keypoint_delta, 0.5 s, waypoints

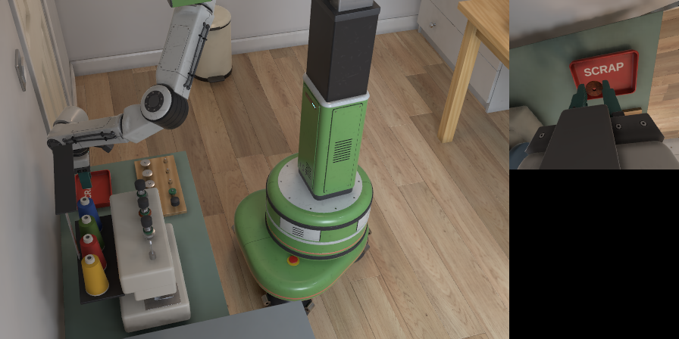R -504 1327 1357, 0 100 0, -23 0 97, 31. Base. Camera 2128, 0 69 73, 100 0 0

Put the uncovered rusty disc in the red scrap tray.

R502511500498500506501500494 B500500500
